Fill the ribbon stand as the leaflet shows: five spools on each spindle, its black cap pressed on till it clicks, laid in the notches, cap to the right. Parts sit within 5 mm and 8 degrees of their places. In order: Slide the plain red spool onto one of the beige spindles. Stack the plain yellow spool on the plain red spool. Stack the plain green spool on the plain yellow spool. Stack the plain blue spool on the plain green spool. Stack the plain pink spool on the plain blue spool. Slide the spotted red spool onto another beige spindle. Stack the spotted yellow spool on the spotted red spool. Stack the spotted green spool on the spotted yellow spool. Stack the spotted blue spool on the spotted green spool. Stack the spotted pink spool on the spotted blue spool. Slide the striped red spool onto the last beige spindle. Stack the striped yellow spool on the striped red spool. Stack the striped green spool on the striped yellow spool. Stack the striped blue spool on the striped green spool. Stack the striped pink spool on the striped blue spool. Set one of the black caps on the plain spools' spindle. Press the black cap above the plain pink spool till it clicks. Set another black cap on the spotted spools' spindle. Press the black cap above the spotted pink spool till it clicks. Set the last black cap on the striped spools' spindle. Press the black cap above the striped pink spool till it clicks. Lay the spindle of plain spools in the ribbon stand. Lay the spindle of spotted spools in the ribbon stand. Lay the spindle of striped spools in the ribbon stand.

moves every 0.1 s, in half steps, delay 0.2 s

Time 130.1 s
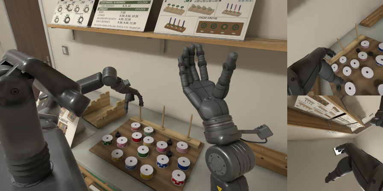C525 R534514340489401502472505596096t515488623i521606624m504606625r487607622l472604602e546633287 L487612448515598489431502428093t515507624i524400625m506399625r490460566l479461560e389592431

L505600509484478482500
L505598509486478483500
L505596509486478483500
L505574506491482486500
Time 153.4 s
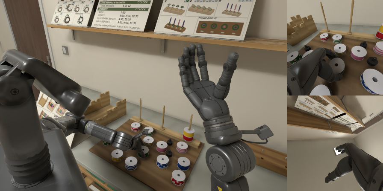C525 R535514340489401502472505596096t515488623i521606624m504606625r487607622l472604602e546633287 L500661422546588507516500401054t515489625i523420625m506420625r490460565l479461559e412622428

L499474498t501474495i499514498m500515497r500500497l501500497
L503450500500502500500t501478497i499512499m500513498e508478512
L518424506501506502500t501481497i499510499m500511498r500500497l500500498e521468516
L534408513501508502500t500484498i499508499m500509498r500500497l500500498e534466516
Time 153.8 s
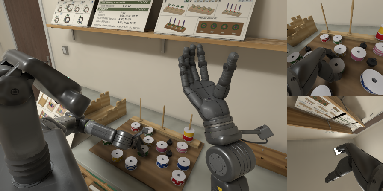C525 R534514340489401502472505596096t515488623i521606624m504606625r487607622l472604602e546633287 L500658422546588507516500401052t515487624i524420625m506420625r490460561l480461555e412622428

L561412522500508500500t500487498i499507499m500508498l500500498e556472510
L583426530498506501500t500489499i499506500m500507499r500499498l500499498e570478506
L592436535500506503500i500505500e579480501
L595436535501508502500r499499499e578476499
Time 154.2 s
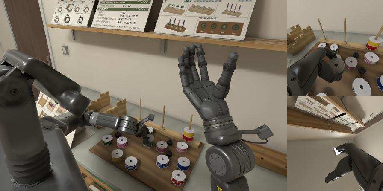C525 R534514340489401502472505596096t515488623i521606624m504606625r487607622l472604602e546633287 L509642426546589505511500401053t515489624i524421625m507421625r491460558l479461553e419616431

L593438536500508500500t501487499r499499499l500499499e576472496
L593436536502508499500i499505499
L592436535502508499500
L592438535501508502500r500498499l500499499
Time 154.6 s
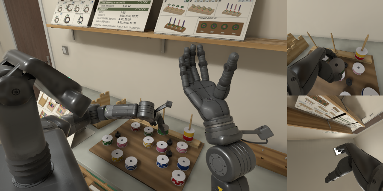C525 R535514340490401502472505596096t515488623i521606624m504606625r487607622l472604602e546633287 L529630433545589502506499400053t515489624i524420626m507421625r490459557l479459552e435611431

L593436536500506500500
L593438536502506499500e579450475
L593444536502506499500t500486499i499506500e576448469
L591454536503506500500m499507499e577450461
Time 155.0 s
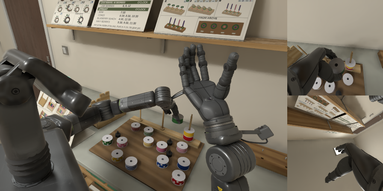C525 R535514340490401502472504596096t515488623i521606624m504606625r487607622l472604602e546633287 L548617441544590499500499400053t516489624i524420625m507421625r490457556l478458551e451603428

L574474529503506500500
L551494520502504499500
L526504512
hold
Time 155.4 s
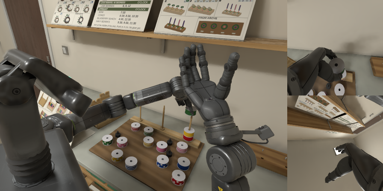C525 R535514340490401502472504596096t515488623i521606624m504606625r487607622l472604602e546633287 L565610447543590498495499400053t515489624i523420626m506421626r490457556l478458551e466594421

hold
hold
L497498500
hold
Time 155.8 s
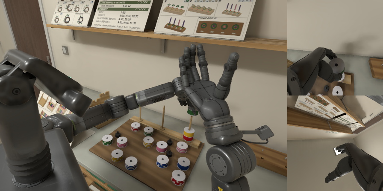C525 R535514340489401502472504596096t515488623i521606624m504606625r487607622l472604602e546633287 L567611448544590497495500400053t515489624i523420626m506421626r490457556l478458551e469593419

hold
L496502498
L496508498503500500500
L496516498
L499522498
L499526498
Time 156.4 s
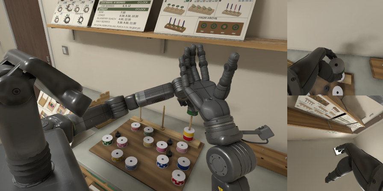C525 R535514340489401502472505596096t515488623i521606624m504606625r487607622l472604602e546633287 L566612449544590498495500400053t515489624i523420626m506421626r490457556l478458551e468594419

L500526497
L499516498
L499504498
hold
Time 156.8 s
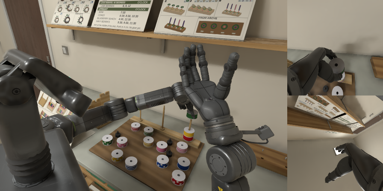C525 R535514340489401502472505596096t515488623i521606624m504606625r487607622l472604602e546633287 L567617449544590499495501400053t515489624i523420626m506421626r490457556l478458551e468597419

hold
L497520497
L497548497
L499580498e489538499
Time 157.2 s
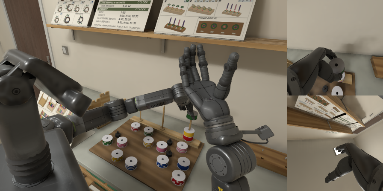C525 R535514340489401502472504596096t515488623i521606624m504606625r487607622l472604602e546633287 L567618449544590499495501400053t515489624i523420626m506421626r490457556l478458551e468597419

L500590500e490540498
L497578500
L497550500
L497520497
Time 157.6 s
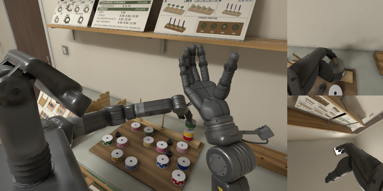C525 R535514340489401502472505596096t515488623i521606624m504606625r487607622l472604602e546633287 L567634449544590499495501400053t515489624i523420626m506421626r490457556l478458551e466604419

L497506497
hold
hold
hold
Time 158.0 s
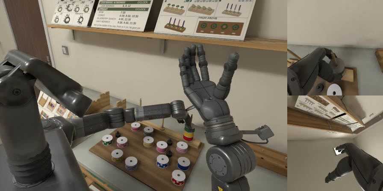C525 R535514340489401502472504596096t515488623i521606624m504606625r487607622l472604602e546633287 L566639448544590499495501400053t515489624i523420626m506421626r490457556l478458551e465607418

L499498498t499493500i500503500m500504500
L496496498t500501500i500501500m500501500
L486482499i500499500m500499500
L470462499t501501500i500498500m500498500
L451444489t500501500i500497500m500497500
L440442469t500502500i500497500m500497500
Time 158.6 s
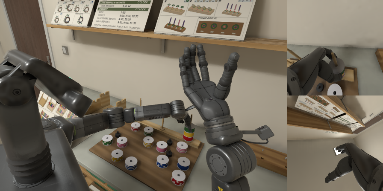C525 R535514340490401502472504596096t515488623i521606624m504606625r487607622l472604602e546633287 L566638448544590499495501400056t515491624i523420626m506420626r490457556l478458551e464607419

L451470439499504498500t500507500i500492500m500491500r500501504l500501503e463502521
L470508412499506498500t500512500i500487500m500487500e480516507
L484534398499506498500t500514500i500485500m500484500r500502507l501502506
L487540395499506498500m500489499r500500504l500501503
